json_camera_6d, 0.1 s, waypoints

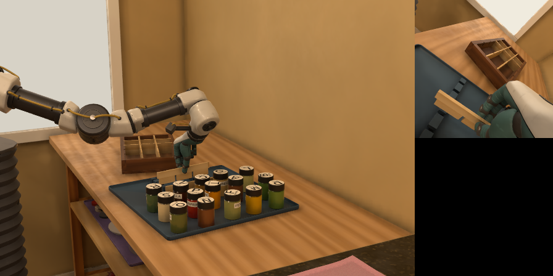R -76 95 1815, -2 95 32, -49 -29 82, 1, tips 15 39 124, 21 55 125, 4 55 124, -10 40 66, -21 39 60. Base. Camera 637, -1 -96 -26
{"arm": {"position": [-0.076, 0.095, 1.815], "rotation": [-0.873, 0.137, -0.469, -0.488, -0.290, 0.823], "gripper": 0.001, "thumb": [0.015, 0.039, 0.124], "index": [0.021, 0.055, 0.125], "middle": [0.004, 0.055, 0.124], "ring": [-0.010, 0.040, 0.066], "little": [-0.021, 0.039, 0.060]}, "base": [0.000, 0.000, 0.000]}

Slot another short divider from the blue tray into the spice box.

{"arm": {"position": [-0.089, 0.053, 1.829], "rotation": [-0.872, 0.136, -0.470, -0.489, -0.291, 0.823], "gripper": 0.001, "thumb": [0.015, 0.048, 0.121], "index": [0.021, 0.050, 0.124], "middle": [0.004, 0.051, 0.123], "ring": [-0.010, 0.040, 0.066], "little": [-0.021, 0.039, 0.060]}, "base": [0.000, 0.000, 0.000]}
